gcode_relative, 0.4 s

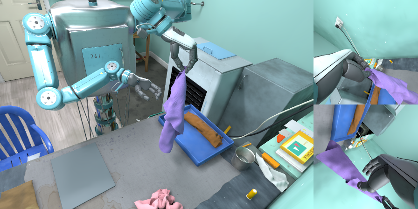R 450 85 356, 100 -6 -7, 4 99 -14, 33, tips 15 23 124, 21 71 125, 4 71 125. L 552 131 533, 13 16 -98, -63 -75 -21, 0, tips 15 -45 122, 23 -55 125, 4 -54 125. Base. Camera 945 -253 814, -62 46 -64, 53 84 9

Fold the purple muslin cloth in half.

T1 G91 G1 X28.4 Y12.7 Z1.9 A-0.5 B0.0 C-1.9 S22.3
T1 M100 (thumb) 0.2 8.1 -1.5
T1 M100 (index) 0.0 -5.6 -1.2
T1 M100 (middle) 0.0 -2.4 -1.0
T2 G91 G1 X0.0 Y0.0 Z0.0 A0.0 B0.0 C0.0 S0.2
